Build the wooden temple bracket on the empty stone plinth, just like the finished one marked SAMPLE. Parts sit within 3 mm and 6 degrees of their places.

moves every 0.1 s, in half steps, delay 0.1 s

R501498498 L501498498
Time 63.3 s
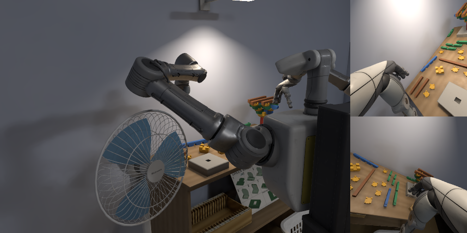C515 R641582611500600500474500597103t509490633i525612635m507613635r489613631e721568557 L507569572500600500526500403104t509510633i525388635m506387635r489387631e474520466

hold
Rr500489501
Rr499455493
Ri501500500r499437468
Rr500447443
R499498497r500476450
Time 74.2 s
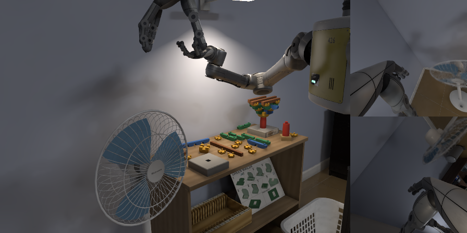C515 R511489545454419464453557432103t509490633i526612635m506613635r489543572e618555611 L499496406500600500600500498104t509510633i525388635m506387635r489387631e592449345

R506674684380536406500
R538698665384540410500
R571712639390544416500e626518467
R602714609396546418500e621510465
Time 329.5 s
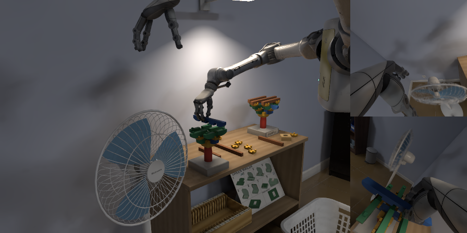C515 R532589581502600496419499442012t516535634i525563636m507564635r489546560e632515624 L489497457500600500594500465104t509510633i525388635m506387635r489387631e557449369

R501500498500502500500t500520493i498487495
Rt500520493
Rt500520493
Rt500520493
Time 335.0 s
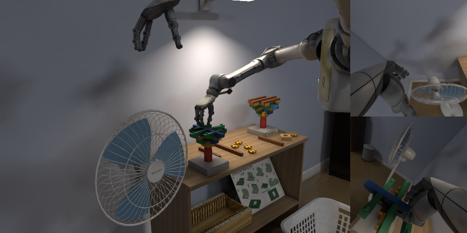C515 R535595583500600497417498445024t515530634i525571636m507571635r489543570e634519623 L488497457500600500594500465104t509510633i525388635m506387635r489387631e557449369

R583474566r500500501
R589490572e572450509
R585510572e563458505
R580534567
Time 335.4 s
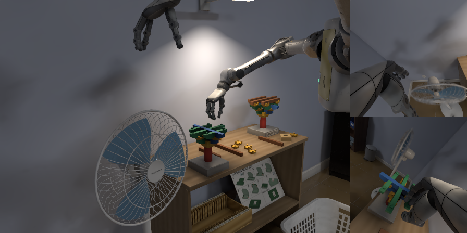C515 R552591598499600497417498445024t515530634i525571636m507571635r489543571e650508627 L489497457500600500594500465104t509510633i525388635m506387635r489387631e557449369

R571554563
R563568561
R555576559503500499500
R551582559
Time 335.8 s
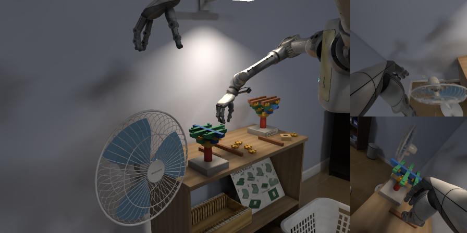C515 R566603611499600497417498445024t515530634i525571636m507571635r489543571e660507627 L489497457500600500594500465104t509510633i525388635m506387635r489387631e557449369

R548584560
R545582561
R545582558502498501500
R543584557
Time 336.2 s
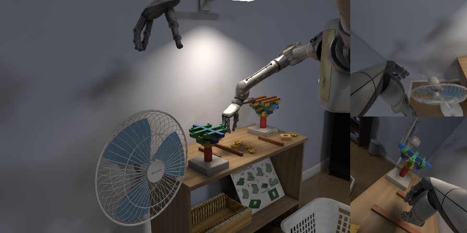C515 R576621625499600497417498445024t515530634i525571636m507571635r489543571e662517626 L489497457500600500594500465104t509510633i525388635m506387635r489387631e557449369

R538578553e491562487
R534568544504500500500
R524554532
R519542521
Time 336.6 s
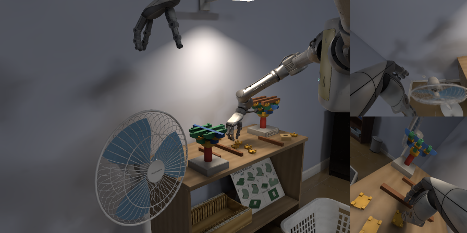C515 R583638635499600498417498444024t515530634i525571636m507571635r489543571e662530623 L489497457500600500594500465104t509510633i525388635m506387635r489387631e557449369

R510524512
hold
R501500498
R501496498
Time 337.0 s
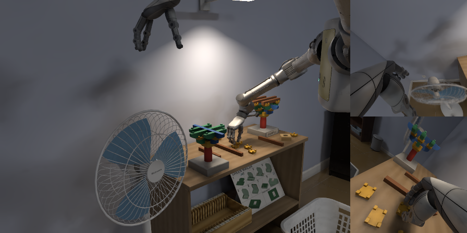C515 R585643638499600499417498444024t515530634i525571636m507571635r489543571e661536621 L489497457500600500594500465104t509510633i525388635m506387635r489387631e557449369

hold
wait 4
R499496497
hold
hold
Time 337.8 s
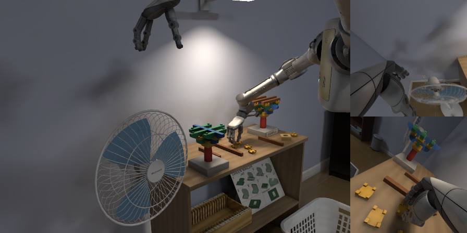C515 R585642638499600499417499444024t515530634i525571636m507571635r489543571e661535621 L489497457500600500594500465104t509510633i525388635m506387635r489387631e557449369

hold
R500500500t499497500i500503500m500504500
R498504499499500502500t499493500i500507500m500507500
R498506499t499492500i500508500m500508500
R501508498
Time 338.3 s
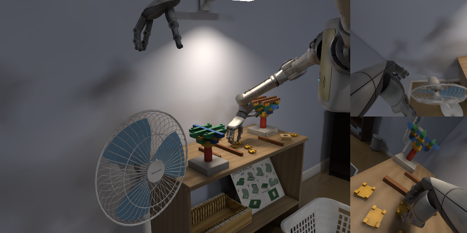C515 R584643638498600499417498444034t514526634i525576636m507576635r489543571e660536621 L489497457500600500594500465104t509510633i525388635m506387635r489387631e557449369

R501512498
R502518496
R502518496
R501518498
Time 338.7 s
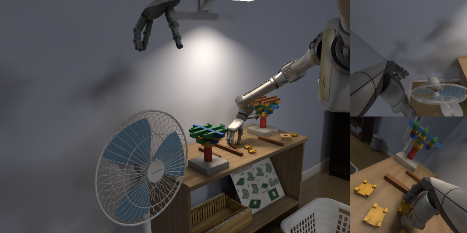C515 R584647638498600499417498444041t514522634i525579636m507580635r489543571e659539620 L489497457500600500594500465104t509510633i525388635m506387635r489387631e557449369

R501514498
R501508498
hold
hold
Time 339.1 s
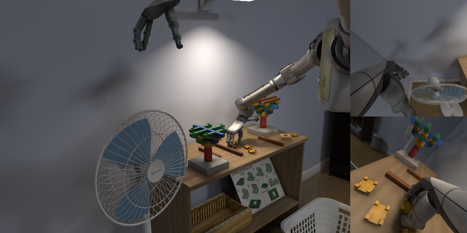C515 R584650638498600499417498444041t514522634i525579636m507580635r489543571e658542619 L489497457500600500594500465104t509510633i525388635m506387635r489387631e557449369

hold
Rt501504500i500496500m500496500
Rt501505500i500494500m500495500
Rt501505500i500494500m500495500
Rt501504500i500494500m500495500
Rt500499500i500499500m500494500
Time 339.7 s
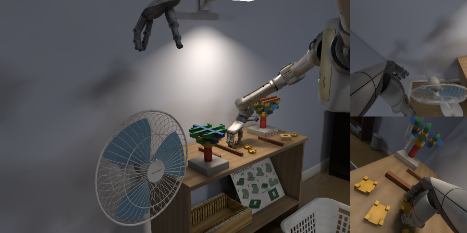C515 R584650638498600499417498444032t515526634i525574636m507575635r489543571e658542619 L489497457500600500594500465104t509510633i525388635m506387635r489387631e557449369

Rt500503499i500497499m500498499
Rt501512497i499494498m499496498r500500498
Rt502521495i499490498m499494497r500500497
R501490498t502523494i499490497m499491497r500500497
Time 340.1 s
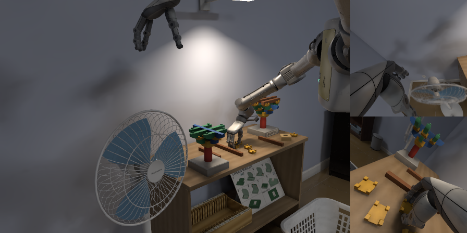C515 R584650638498600499417498444030t515526634i525572635m507573635r489543571e658542619 L489497457500600500594500465104t509510633i525388635m506387635r489387631e557449369

R501474498t502522495i499489497r500500497
R504450493t502521494i499488496m500490496r500500497e512456517
R506426487t502521494r500500497
R508408479t502521494i498488497r500501497
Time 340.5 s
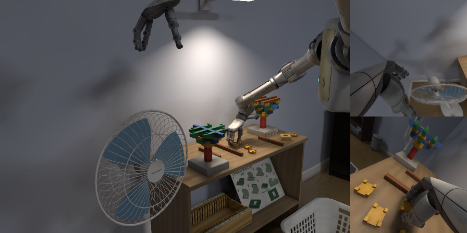C515 R584645638498600499417498444028t515528634i526572635m507573635r489543567e660538621 L489497457500600500594500465104t509510633i525388635m506387635r489387631e557449369

R509396469t502521494i498489497r500501497
R508390462t502521494m499491497r500501497
R504390457t502521494r500501497e521404511
R497394453498498499500t502521494e515412505
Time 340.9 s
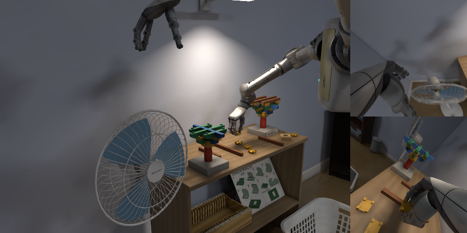C515 R586624632498600500417498444028t515527634i526572635m507573635r489544563e668518625 L489497457500600500594500465104t509510633i525388635m506387635r489387631e557449369

R486396448t502521494r500501499
R471402443t501521494r500502499
R456414440499498502500t501521494
R441428435t501521494
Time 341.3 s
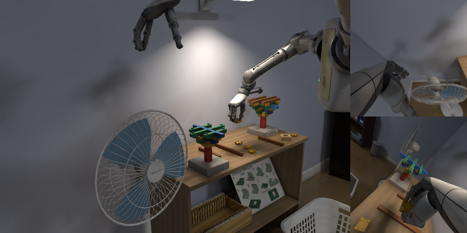C515 R583602622499600499418499443028t515527634i526572635m507573635r489546561e671501625 L489497457500600500594500465104t509510633i525388635m506387635r489387631e557448369

R430442431498498499500t501521494
R427458423t501521494
R431476414t501521494
R440492414t501521494
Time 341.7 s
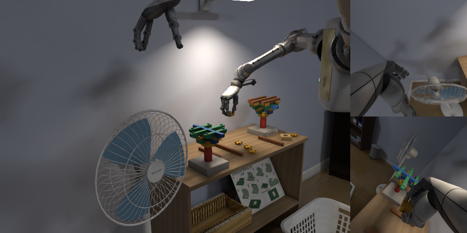C515 R569590608499600499418499442028t515527634i526572635m507573635r489547560e666500626 L489497457500600500594500465104t509510633i525388635m506387635r489387631e557448369

R449502423t501521494e449540503
R460510442t501521494e454534502
R472516461t501521494
R485514477t501521494
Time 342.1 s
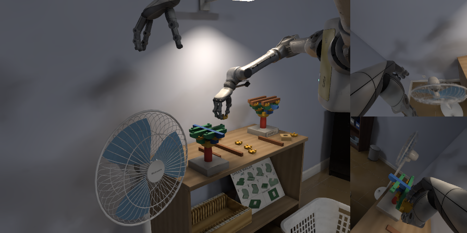C515 R557590592500600499418499442028t515527634i526572635m507573635r489547560e656507627 L489497457500600500594500465104t509510633i525388635m506387635r489387631e557448369

Rt501521494
Rt501521494
Rt501521494
Rt501521494
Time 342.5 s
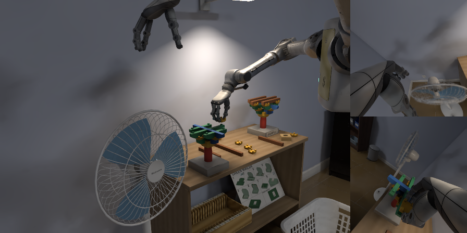C515 R555592590499600499418498442028t515527634i526572635m507573635r489547560e654510627 L489497457500600500594500465104t509510633i525388635m506387635r489387631e557448369

Rt501521494
Rt501521494
Rt501521494
Rt501521494
Rt501521494
Rt501521494
Rt501521494
R503500499t500521494
Rt500521494
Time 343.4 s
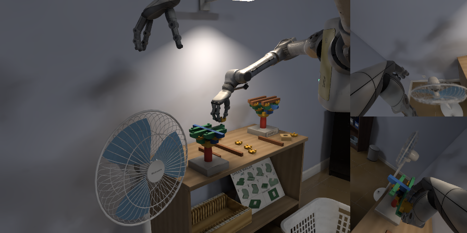C515 R555592590499600499418498442028t515527634i526572635m507573635r489547560e654510627 L489497457500600500594500465104t509510633i525388635m506387635r489387631e557448369

Rt500521494m500491497
Rt500521494
R502498496t500521494
R502504496498502499500t500521494
R501510494496504498500t500521494
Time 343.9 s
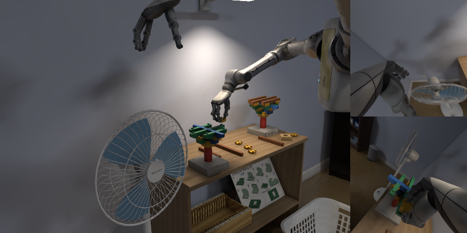C515 R555593590499600498418498443028t515527634i526572635m507573635r489547560e654510627 L489497457500600500594500465104t509510633i525388635m506387635r489387631e557448369

R500510496t500521494
R501508498t500521494
R503506499t500521494
R504508497t500521494
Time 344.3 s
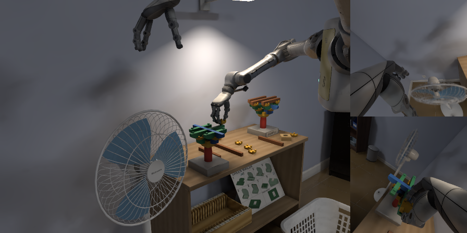C515 R555595589500600497417498444028t515527634i526572635m507573635r489547560e654511626 L489497457500600500594500465104t509510633i525388635m506387635r489387631e557448369

R501506498t500521494
R501504498t500521494
R501504498t500521494
R503506499t500521494
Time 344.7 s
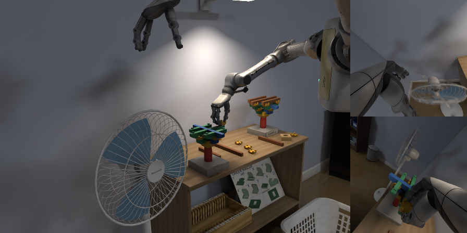C515 R555597589500600497417498444028t515528634i526572635m507573635r489547560e653512626 L489497457500600500594500465104t509510633i525388635m506387635r489387631e557448369

Rt500521494
Rt500521494
Rt500521494
Rt500521494
Rt500516496i499491498m500493498
Rt500506499i500497499m500498499
Rt500499500i500501500m500501500
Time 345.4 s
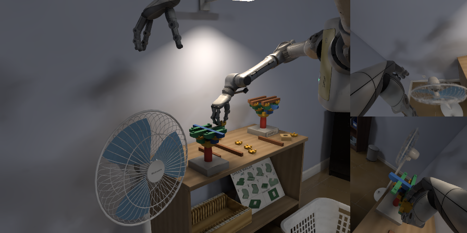C515 R555597589500600497417498444028t515527634i526572635m507573635r489547560e653513626 L489497457500600500594500465104t509510633i525388635m506387635r489387631e557448369

hold
Ri500501500m500501500
Rt500499500i500501500m500501500
Rt500498500i500503500m500503500
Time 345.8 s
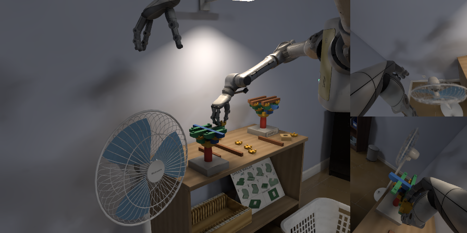C515 R555597589500600497417498444032t514525634i526574635m507575635r489547560e653513626 L489497457500600500594500465104t509510633i525388635m506387635r489387631e557448369

Rt499495500i500506500m500505500r500498503
Rt499497500r500497507
Rr500497507
R501496498m499501500r500499506
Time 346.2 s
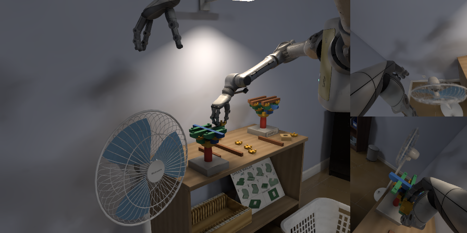C515 R555598589500600497417498444041t514522634i526580636m507579635r489544565e653513626 L489497457500600500594500465104t509510633i525388635m506387635r489387631e557448369

R501486498r500500504
R503472499r500500503
R504456500500506500500
R507442504500512500500r500500501
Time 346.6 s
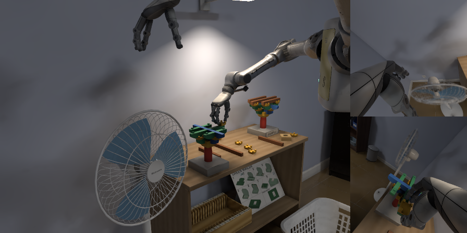C515 R555594589500600497417498444042t514522634i526580636m507580635r489544570e654511626 L489497457500600500594500465104t509510633i525388635m506387635r489387631e557448369

R521438520500522500500
R538446539500532500500
R555470555500536500500
R566496560500538500500
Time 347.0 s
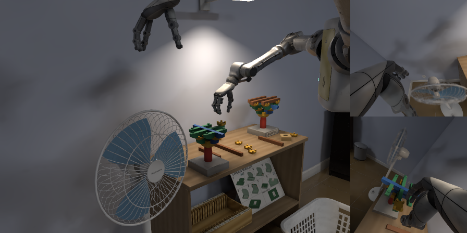C515 R560582595499600497408498461042t514522634i526580636m507580635r489544571e662502626 L489497457500600500594500465104t509510633i525388635m506387635r489387631e557448369

R570516562502538501500
R571530556502538501500
R567540549500538500500
R566550547500538500500
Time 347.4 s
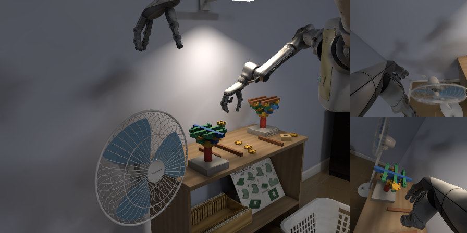C515 R575586608498600498401498488042t514522634i526580636m507580635r489544571e676495624 L489497457500600500594500465104t509510633i525388635m506387635r489387631e557448369

R562556545502538501500
R560562541502538501500
R554566539500538500500
R550570539501538498500
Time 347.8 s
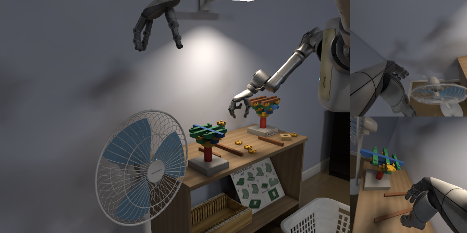C515 R587599618498600499401498515042t514522634i526580636m507580635r489544571e686499621 L489497457500600500594500465104t509510633i525388635m506387635r489387631e557448369

R546574537503538499500
R541576534503538499500
R537580532502538501500
R533582528502538501500e521596472
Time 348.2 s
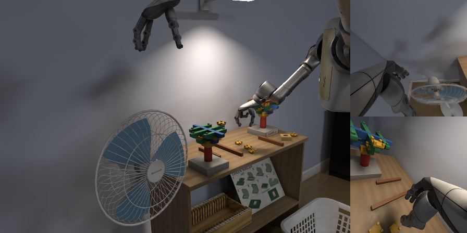C515 R596615627498600500409498542042t514522634i526580636m507580635r489544571e695516618 L489497457500600500594500465104t509510633i525388635m506387635r489387631e557448369

R529584523503538499500e513596471
R521584520503536499500
R513576513501532498500
R508564506501528498500
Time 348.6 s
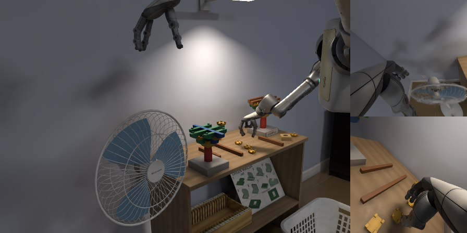C515 R602633632498600501424498565042t514522634i526580636m507580635r489544571e699536611 L489497457500600500594500465104t509510633i525388635m506387635r489387631e557449369

R504548502502522501500
R501534498502514501500
R501518498
R501506498501502498500
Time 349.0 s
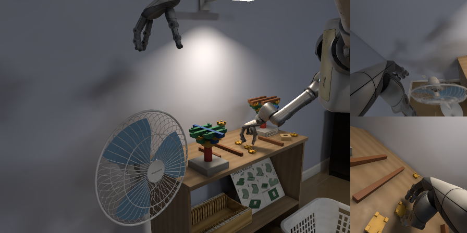C515 R603642633498600501434498575042t514522634i526580636m507580635r489544571e698549605 L489497457500600500594500465104t509510633i525388635m506387635r489387631e557449369

hold
hold
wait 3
R499496497
hold
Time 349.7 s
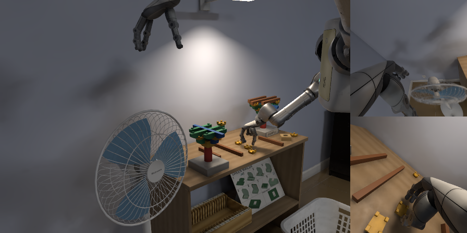C515 R603643633499600501434499575042t514522634i526580636m507580635r489544571e697550605 L489497457500600500594500465104t509510633i525388635m506387635r489387631e557449369

hold
hold
R499506497t500499500i500501500m500501500
R497516496
R498524495
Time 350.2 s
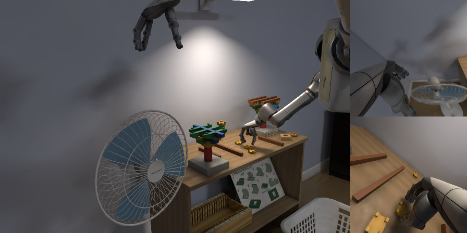C515 R602643633499600501434499575042t514522634i526580636m507580635r489544571e697551605 L489497457500600500594500465104t509510633i525388635m506387635r489387631e557449369

R499528497
R501524498
R503512499501502503500
R502504496
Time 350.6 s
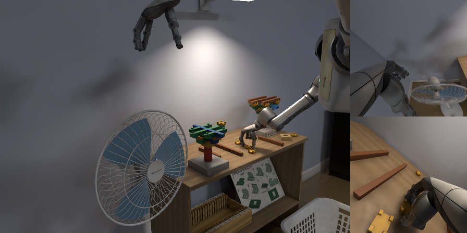C515 R602649633499600501434499575044t514521634i526581636m507581635r489544571e696555602 L489497457500600500594500465104t509510633i525388635m506387635r489387631e557449369

hold
hold
hold
Rt500502500i500498500m500498500
Rt501505500i500494500m500495500
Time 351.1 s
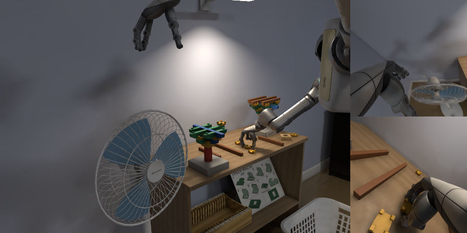C515 R602650632498600501435498576044t514521634i526581636m507581635r489544571e696557601 L489497457500600500594500465104t509510633i525388635m506387635r489387631e557449369

Rt501505500
Rt501505500i500494500m500495500
Rt501504500i500494500m500495500
Rt501504500i500494500m500495500
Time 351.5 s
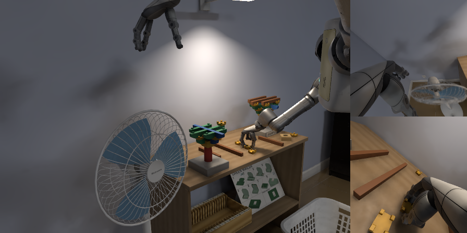C515 R602650632498600501435498576032t515526634i526574636m507575635r489544571e696557601 L489497457500600500594500465104t509510633i525388635m506387635r489387631e557449369

Rt500501500i499499500m500499500
Rt501510498i499496499m500497499r500500499
Rt502518495i498493497m500494497r500500497
Rt502523493i499489497m500491496
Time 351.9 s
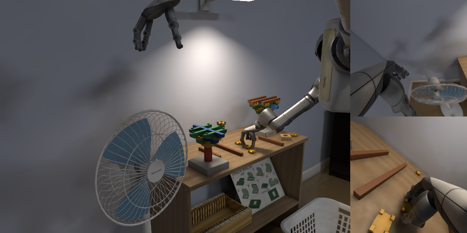C515 R602650632498600501435498576030t515527634i526573636m507574636r489544570e696557601 L489497457500600500594500465104t509510633i525388635m506387635r489387631e557449369

R501496498t502521494r500500497
R501484498t502521494i499488497m500489496r500500497
R499468497t502521494r500500497e499472520
R488448489t502521494r500500497e495462527
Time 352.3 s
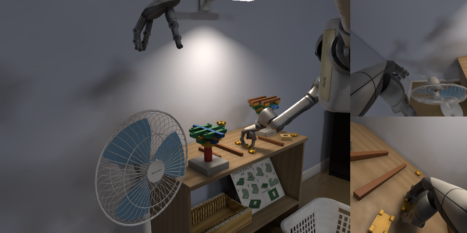C515 R602648632498600501435498576028t515528634i526573636m507573635r489544566e696556602 L489497457500600500594500465104t509510633i525388635m506387635r489387631e557449369

R474432480501498498500t502521494r500501497e491462527
R463418472t502521494r500501497e486462529
R458410468500496500500t502521494r500501497e481456533
R455408464500486500500t502521494r500501498
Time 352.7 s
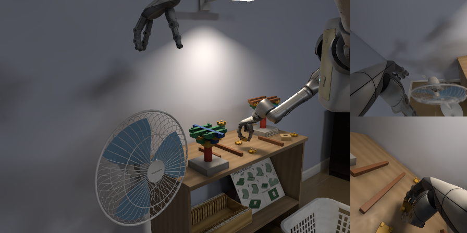C515 R596633628498600502434498575028t515528634i526573636m508573635r489545562e695548607 L489497457500600500594500465104t509510633i525388635m506387635r489387631e557448369

R455408464501476498500t502521494
R455410464501468498500t502521494r500501499
R452412462500464500500t502521494
R451416460498462499500t502521494
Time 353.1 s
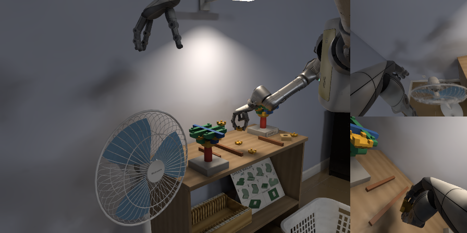C515 R586614621499600503421497561028t515528634i526573636m508573635r489546561e691536614 L489497457500600500594500465104t509510633i525388635m506387635r489387631e557449369

R449418459498462499500t502521494
R446420457500462500500t502521494
R444424452500462500500t502521494
R439430447498462499500t502521494
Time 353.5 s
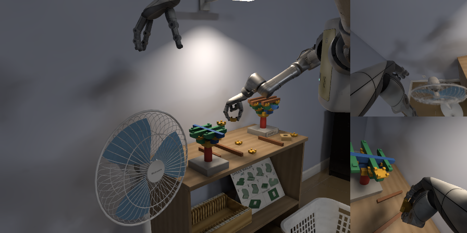C515 R575598612499600502407498537028t515528634i526573636m508573635r489546560e683523621 L489497457500600500594500465104t509510633i525388635m506387635r489387631e557449369

R436436445498462499500t502521494
R429444444500462500500t502521494
R425452440500464500500t502521494m499489497
R419464439498464499500t502521494
